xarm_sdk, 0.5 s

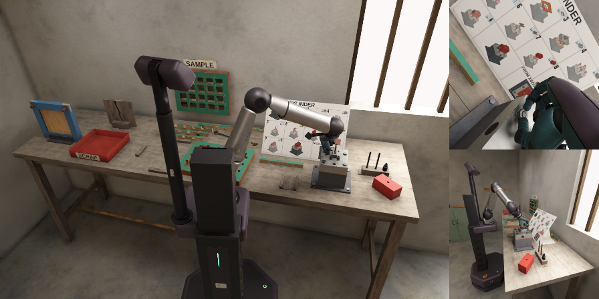R 347 -454 137, 3 -17 -98, 99 14 0, 3, tips 17 34 106, 18 62 108, 6 43 69, -10 40 61, -21 39 55. Base. Camera -972 -184 1055, 81 13 -57, 12 -99 -5
arm.set_servo_cartesian([347.4, -454.3, 136.6, 179.7, 9.9, 97.8])
arm.set_gripper_position(27)
arm.move_thumb(16.8, 34.3, 106.5)
arm.move_index(18.2, 61.6, 108.3)
arm.move_middle(6.4, 43.2, 68.8)
arm.move_ring(-9.6, 40.0, 60.9)
arm.move_little(-20.5, 39.2, 55.2)
base.move(0.0, 0.0, 0.0)

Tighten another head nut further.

arm.set_servo_cartesian([346.0, -454.1, 135.2, 179.8, 9.9, 75.9])
arm.set_gripper_position(0)
arm.move_thumb(22.1, 63.4, 83.6)
arm.move_index(26.1, 30.0, 82.2)
arm.move_middle(6.4, 43.2, 64.3)
arm.move_ring(-10.0, 41.3, 56.7)
arm.move_little(-20.7, 39.8, 52.2)
base.move(0.1, 0.0, 0.0)
